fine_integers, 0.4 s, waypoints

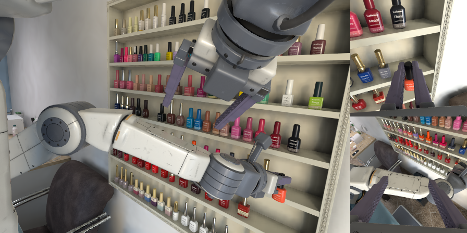R 529 -255 1464, 45 66 -60, 60 -72 -35, 80. L 808 -343 1279, 93 -24 -27, -24 -97 0, 14. Camera 277 -428 1507, 75 64 -18, 65 -76 5
52913,-25469,146366,-23007,-6105,-8991,8000,80813,-34269,127926,23766,-2896,17911,1353

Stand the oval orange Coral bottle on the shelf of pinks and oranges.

52903,-25452,146381,-23006,-6106,-8991,8000,85181,-34374,127496,23766,-2893,17911,0
